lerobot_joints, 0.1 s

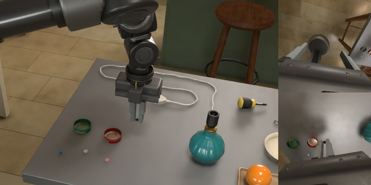R joints -46 116 10 98 -50 12 115, 407 -597 74, 0 -1 -100, 0 -100 1, 10. L joints 135 -11 -121 95 -44 41 -160, 454 -51 279, 0 0 -100, 0 -100 0, 110. Torso joints 735. Camera -395 -759 739, 80 16 -58, 23 -97 5
{"right_j1.pos": -45.6, "right_j2.pos": 115.9, "right_j3.pos": 10.0, "right_j4.pos": 97.9, "right_j5.pos": -49.9, "right_j6.pos": 12.3, "right_j7.pos": 115.3, "right_grip.pos": 9, "left_j1.pos": 135.5, "left_j2.pos": -10.5, "left_j3.pos": -121.5, "left_j4.pos": 95.3, "left_j5.pos": -44.4, "left_j6.pos": 40.9, "left_j7.pos": -159.9, "left_grip.pos": 100, "t1.pos": 734.7}

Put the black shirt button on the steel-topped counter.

{"right_j1.pos": -51.4, "right_j2.pos": 121.1, "right_j3.pos": 15.2, "right_j4.pos": 98.1, "right_j5.pos": -48.1, "right_j6.pos": 13.0, "right_j7.pos": 121.4, "right_grip.pos": 8, "left_j1.pos": 135.5, "left_j2.pos": -10.6, "left_j3.pos": -121.4, "left_j4.pos": 95.4, "left_j5.pos": -44.4, "left_j6.pos": 40.9, "left_j7.pos": -159.8, "left_grip.pos": 100, "t1.pos": 734.6}
